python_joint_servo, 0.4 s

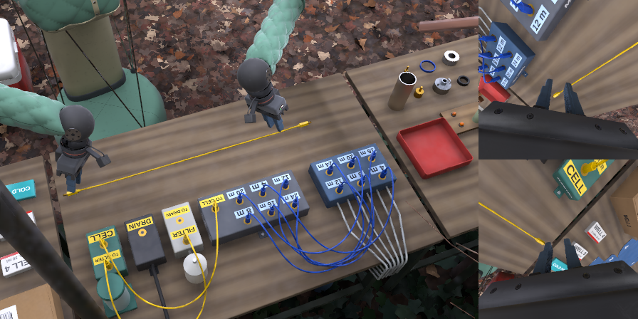R joints 115 37 -126 107 -92 79 15, 784 -229 138, 13 -31 -94, 74 -60 30, 24. L joints 76 49 -73 98 -119 99 -22, 862 344 135, 22 26 -94, -88 -36 -31, 24. Torso joints 575. Camera 1548 -171 1305, -46 27 -85, 47 88 2
right.servo_j([2.006, 0.653, -2.192, 1.866, -1.606, 1.373, 0.269])
right.gripper.move(0.024)
left.servo_j([1.318, 0.857, -1.270, 1.716, -2.080, 1.729, -0.383])
left.gripper.move(0.024)
torso.move(0.575)

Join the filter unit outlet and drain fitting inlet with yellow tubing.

right.servo_j([1.951, 0.565, -2.205, 1.840, -1.546, 1.620, -0.077])
left.servo_j([1.383, 0.907, -1.438, 1.703, -2.173, 1.861, -0.805])
